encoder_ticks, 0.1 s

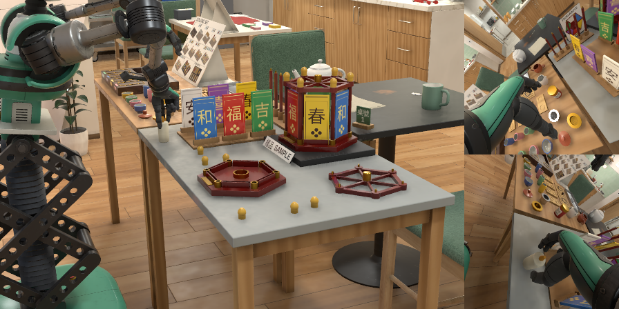R joints -59 147 50 120 64 -25 43, 421 7 829, 0 0 -100, 49 87 0, 54, tips 15 12 124, 24 81 126, 6 81 125, -10 40 66, -22 39 60. L joints 101 74 -76 123 71 -78 50, 500 253 1008, -1 0 -100, -100 0 1, 96, tips 15 12 123, 21 -106 124, 4 -106 125, -13 -107 122, -28 -104 102. Torso joints 206. Base. Camera -78 -2013 1398, 33 89 -32, 94 -35 -3
1381,3723,2620,3416,2776,1766,2535,54,15,12,124,24,81,126,6,81,125,-10,40,66,-22,39,60,3196,2887,1181,3443,2852,1158,2613,96,15,12,123,21,-106,124,4,-106,125,-13,-107,122,-28,-104,102,206,0,0,2048

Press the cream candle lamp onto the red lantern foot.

1349,3722,2621,3406,2728,1766,2558,54,15,12,124,23,81,125,6,81,125,-10,41,66,-21,39,60,3196,2887,1181,3443,2852,1158,2613,96,15,12,123,21,-106,124,4,-106,125,-13,-107,122,-28,-104,102,206,0,0,2048
